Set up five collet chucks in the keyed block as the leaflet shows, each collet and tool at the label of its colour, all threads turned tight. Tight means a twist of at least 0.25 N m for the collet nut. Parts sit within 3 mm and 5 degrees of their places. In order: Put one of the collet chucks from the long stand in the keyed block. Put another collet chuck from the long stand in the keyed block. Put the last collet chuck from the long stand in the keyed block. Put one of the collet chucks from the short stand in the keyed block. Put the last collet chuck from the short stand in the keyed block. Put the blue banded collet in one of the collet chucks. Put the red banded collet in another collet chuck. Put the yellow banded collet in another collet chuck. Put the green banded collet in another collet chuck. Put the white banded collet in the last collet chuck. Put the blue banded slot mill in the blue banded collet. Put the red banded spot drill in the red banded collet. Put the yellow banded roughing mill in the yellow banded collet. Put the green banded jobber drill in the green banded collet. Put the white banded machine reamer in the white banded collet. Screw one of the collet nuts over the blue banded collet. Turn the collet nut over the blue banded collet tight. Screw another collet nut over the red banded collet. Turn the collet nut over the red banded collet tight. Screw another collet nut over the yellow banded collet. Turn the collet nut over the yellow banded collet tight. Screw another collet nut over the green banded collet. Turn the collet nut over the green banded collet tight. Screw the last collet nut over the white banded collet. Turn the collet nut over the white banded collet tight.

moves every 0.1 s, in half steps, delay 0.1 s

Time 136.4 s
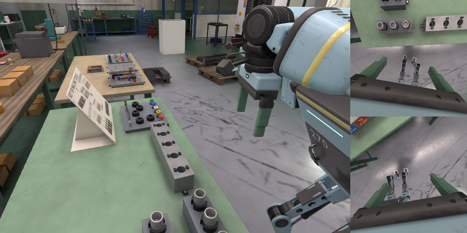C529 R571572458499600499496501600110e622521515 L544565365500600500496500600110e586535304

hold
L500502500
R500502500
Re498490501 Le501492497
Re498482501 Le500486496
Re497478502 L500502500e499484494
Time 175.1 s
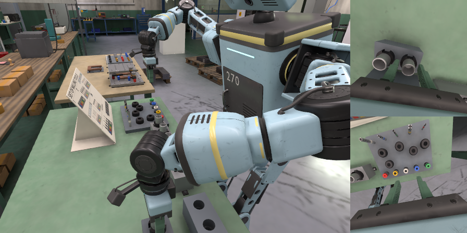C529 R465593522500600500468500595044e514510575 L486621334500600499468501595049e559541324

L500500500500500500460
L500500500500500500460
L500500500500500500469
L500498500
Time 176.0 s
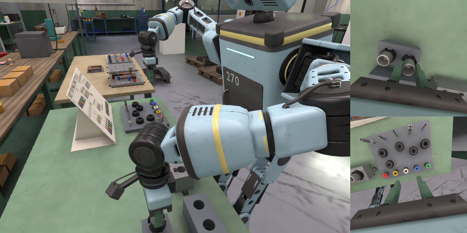C529 R465593522500600500468500595044e514510575 L487616334500600499468501595031e560538323

L506432538e505470501
L507454565e499474505
L514480589e493480508
L516492599e484486512
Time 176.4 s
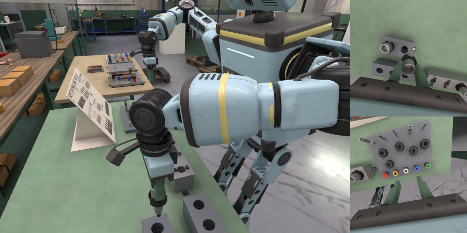C529 R465593522500600500468500595044e514510575 L488600342500600499468501595031e562531324

L513494599501500502500e479484516
L514498600
L513494599
L516498599
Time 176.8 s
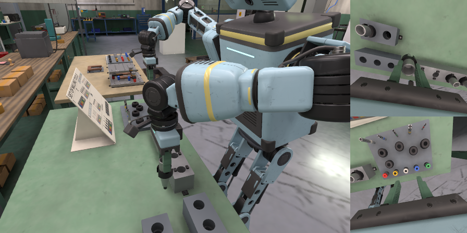C529 R465593522500600500468500595044e514510574 L491599364499600499468500595031e557527327

L516496599
L516494599e456484539
L515496598e454484545
L513498591e457490546
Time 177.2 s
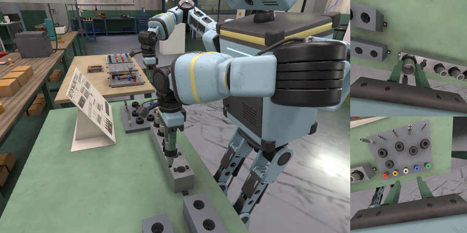C529 R465593522500600500468500595044e513510574 L494599384499600499468500595031e548525334

L511498584e460492544
L509508560e469500534
L507512535e480504521
L502504515e493500508
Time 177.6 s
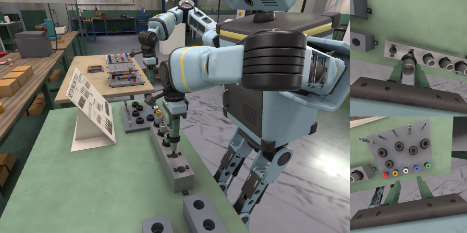C529 R465593522500600500468500595044e513510574 L497601404500600499468501595031e539524344

L502500503
hold
hold
L500512500
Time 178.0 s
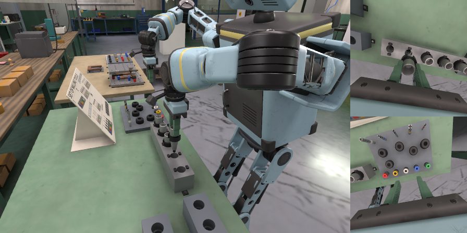C529 R465593522500600500468500595044e514510575 L497601406499600499468500595031e538524345

L499526498
L499544498
L500554500500502500500
L503554501501502497500
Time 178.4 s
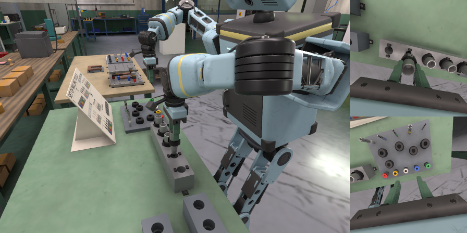C529 R465593522500600500468500595044e514510575 L497606406499600499468501595031e537528345

L500546500
L500532500e492514507
L503520501e494506506
L500514500e498506504
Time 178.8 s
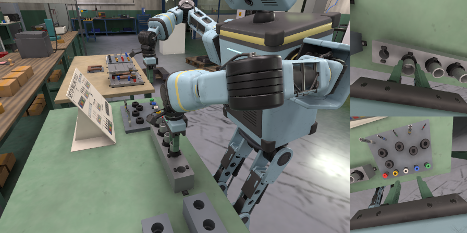C529 R465593522500600500468500595044e514510575 L497619406501600499469501595031e535534346

L500514500
L500506500
hold
hold
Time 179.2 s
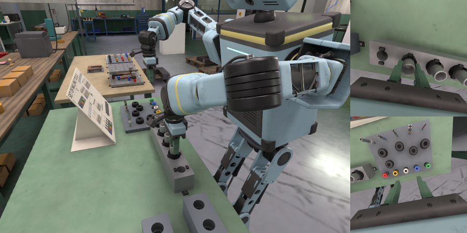C529 R465593522500600500468500595044e513510574 L497621406500600499469501595031e535535347

hold
L500498500
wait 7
L500496500500500500515
L500500500
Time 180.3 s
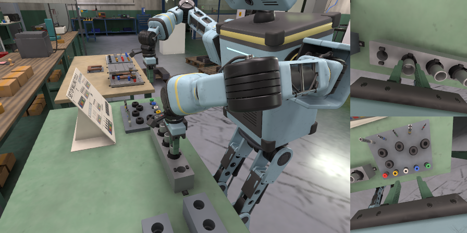C529 R465593522500600500468500595044e513510574 L497621406500600499469501595031e535535346

hold
hold
hold
L500492500
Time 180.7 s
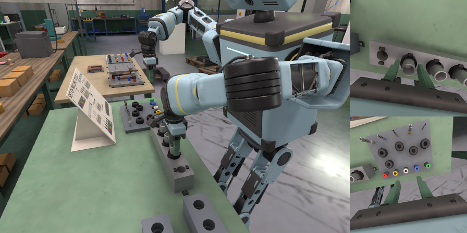C529 R465593522500600500468500595044e513510574 L497621406500600499469501595046e535535346

L500478500500500500503
L499460491
L500442477
L497448451
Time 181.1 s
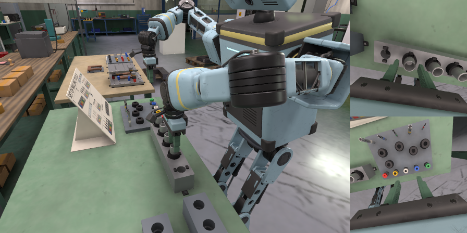C529 R465593522500600500468500595044e513510574 L497615405500600499469501595049e536533345

L494474418
L493494400e551498448
L493500396e553500451
L493500396e551504457
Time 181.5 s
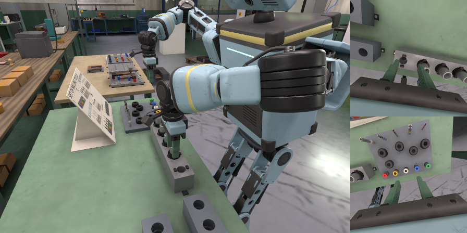C529 R465593522500600500468500595044e513510575 L496609386500600500469500595049e546529336

L493500396
L493502396
L493504396
L493502396
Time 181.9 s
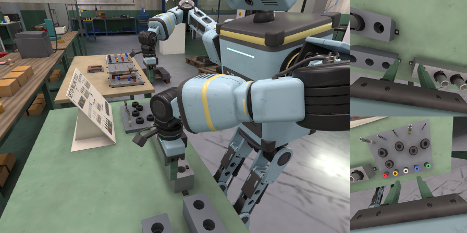C529 R465593522500600499468501595044e514510575 L494609363500600500469500595049e557531326

L493502396e533506481
L493500396e529504486
L493500396e523508487
L493504400e516510491
